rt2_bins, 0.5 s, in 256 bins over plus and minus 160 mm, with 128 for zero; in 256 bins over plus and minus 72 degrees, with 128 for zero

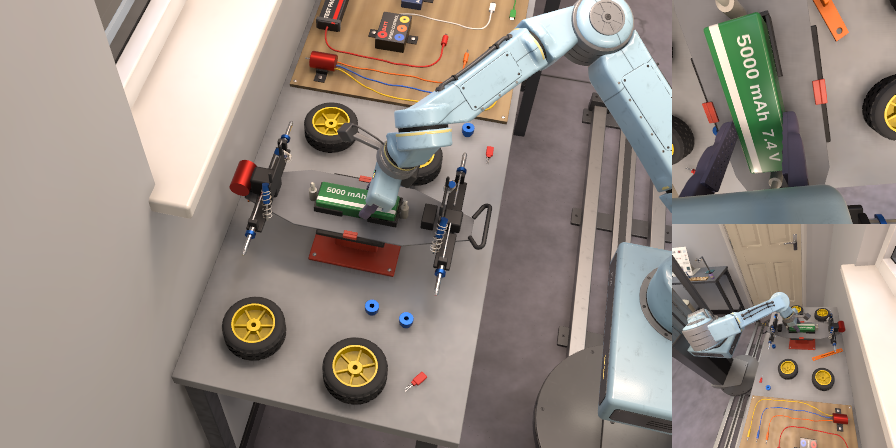R 630 -20 144, 39 1 -92, 0 -100 -1, 46. Base. Camera 466 809 1301, 15 -53 -83, -97 -25 -2

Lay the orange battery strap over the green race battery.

0 128 125 134 129 128 128 44 128 128 128
